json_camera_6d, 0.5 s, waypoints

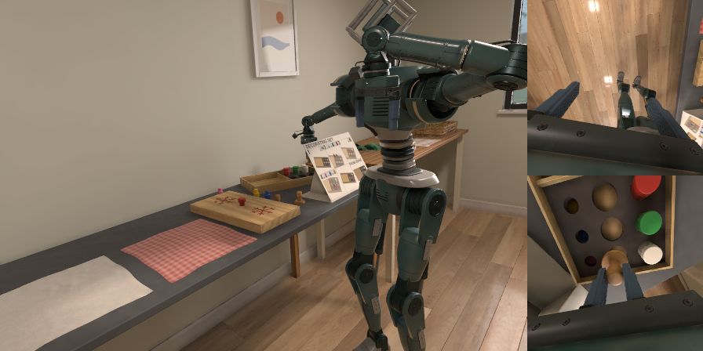R 267 -107 1990, 7 97 25, -41 -20 89, 25. L 296 -136 902, 7 97 25, -42 -20 89, 110. Base. Camera 1336, -8 -97 -25
{"right": {"position": [0.267, -0.107, 1.990], "rotation": [-0.911, 0.161, -0.379, -0.407, -0.201, 0.891], "gripper": 0.025}, "left": {"position": [0.296, -0.136, 0.902], "rotation": [-0.904, 0.170, -0.392, -0.421, -0.196, 0.886], "gripper": 0.110}, "base": [0.000, 0.000, 0.000]}

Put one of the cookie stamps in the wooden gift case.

{"right": {"position": [0.278, -0.061, 2.009], "rotation": [-0.910, 0.173, -0.378, -0.408, -0.203, 0.890], "gripper": 0.021}, "left": {"position": [0.295, -0.136, 0.902], "rotation": [-0.904, 0.170, -0.392, -0.421, -0.195, 0.886], "gripper": 0.110}, "base": [0.000, 0.000, 0.000]}
